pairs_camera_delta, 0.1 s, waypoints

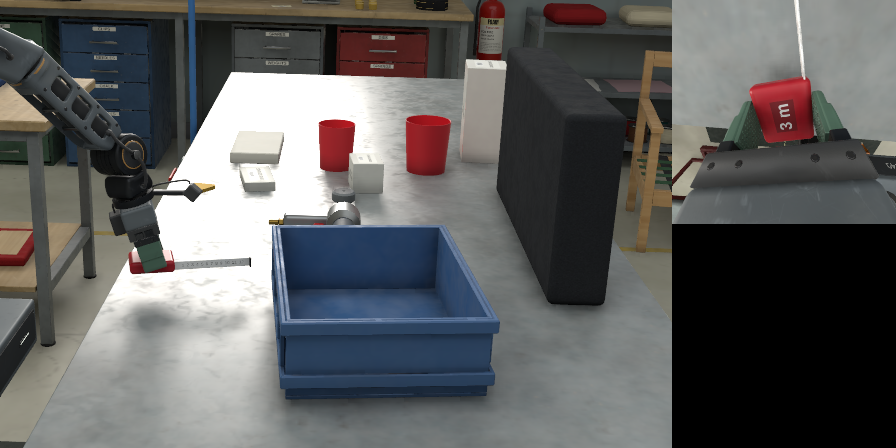R -316 54 1792, 23 90 37, 23 32 -92, 63. Camera 705, 3 -94 -33

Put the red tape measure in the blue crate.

position x=+3 y=-47 z=-17 rotation rx=+0.3 ry=-0.2 rz=+0.2 grip=-10
